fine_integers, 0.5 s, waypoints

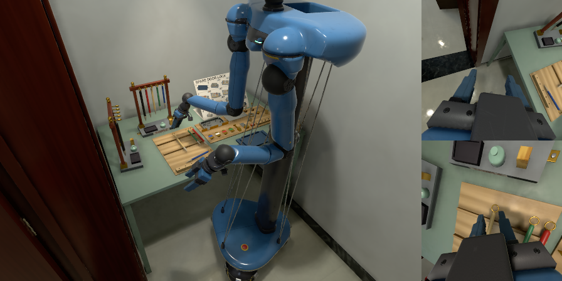R 410 -456 897, 42 -9 -90, -71 -65 -26, 30. L 421 222 1063, 62 -23 -75, -23 -97 11, 62. Base. Camera 490 962 1851, -17 -77 -61, -97 23 -1
40991,-45587,89708,-26902,12640,-6552,2963,42051,22158,106342,27620,-2612,10204,6174,0,0,0

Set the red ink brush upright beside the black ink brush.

28691,-47229,88084,-25248,18617,-42,2963,42048,22155,106346,27622,-2611,10205,6127,4,8,-1
